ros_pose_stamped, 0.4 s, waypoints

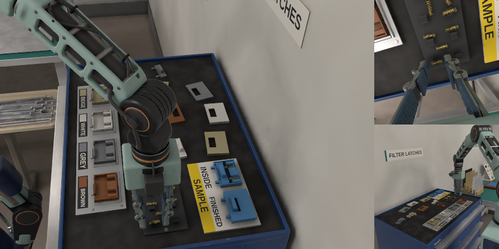R 493 -360 40, 0 0 -100, 100 -1 0, 32. Camera 454 -837 716, 15 73 -67, 98 -18 2
pose: {position: {x: 0.4930, y: -0.3599, z: 0.0397}, orientation: {x: -0.711, y: -0.704, z: 0.002, w: 0.000}}
gripper: {position: 0.0323}

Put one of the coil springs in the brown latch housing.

pose: {position: {x: 0.4930, y: -0.3600, z: 0.0372}, orientation: {x: -0.709, y: -0.706, z: 0.005, w: -0.002}}
gripper: {position: 0.0333}
